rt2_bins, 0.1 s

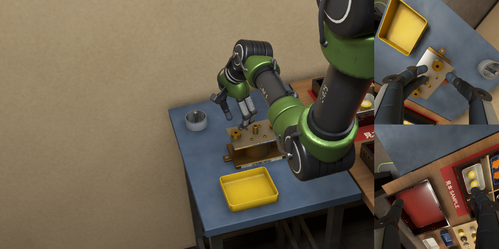R 586 71 195, 0 0 -100, 100 0 0, 126, tips 0 -75 146, 12 74 147, -12 74 147. L 560 422 137, -2 -2 -100, 67 74 -2, 35, tips 0 27 145, 12 -25 146, -12 -25 146. Base. Camera -460 362 965, 76 15 -63, 10 -99 -11

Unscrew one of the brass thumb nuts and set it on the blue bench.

0 128 128 128 128 128 128 0 128 128 128 128 128 128 128 128 128 129 129 128 128 128 128 182 128 128 128 128 128 128 128 128 128 127 126 128
